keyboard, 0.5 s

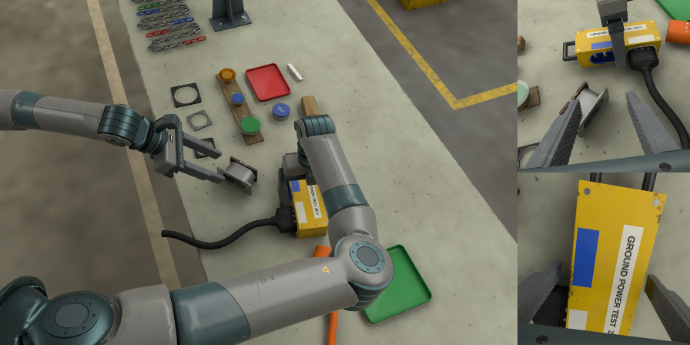R 142 1004 556, 1 100 -8, 99 0 14, 112. L -83 877 571, 70 71 10, 14 0 -99, 60. Camera 1032, 2 84 53, 100 -2 0

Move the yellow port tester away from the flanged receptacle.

R> x47
